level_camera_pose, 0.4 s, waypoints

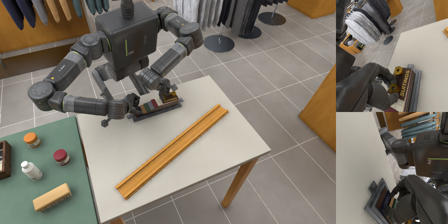R -146 839 727, 57 78 25, -40 0 92, 12, tips 14 28 124, 15 66 125, 6 43 73, -9 41 65, -21 39 58. L -22 801 779, 0 100 1, -39 1 -92, 17, tips 14 -31 124, 23 -64 125, 5 -62 124, -10 -43 56, -22 -42 51. Base. Camera 872, 0 76 65, 100 0 0
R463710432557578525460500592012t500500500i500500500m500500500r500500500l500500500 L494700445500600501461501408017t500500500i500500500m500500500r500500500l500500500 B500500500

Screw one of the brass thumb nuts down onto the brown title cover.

R463711432557579524460500592013t501500501i500501500 L495700445500600500479500402014t500501500i500499500m500499500
